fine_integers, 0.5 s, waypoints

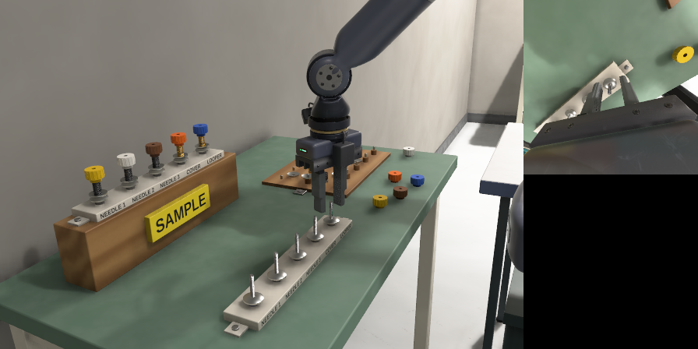R 454 180 54, 0 0 -100, -40 -92 0, 35. Base. Camera 123 930 410, 50 -80 -35, -86 -51 -5
45380,18000,5374,-30738,6456,-42,3459,0,0,0

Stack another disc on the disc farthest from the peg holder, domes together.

56040,3749,5860,-30957,5524,28,3459,-6,0,1
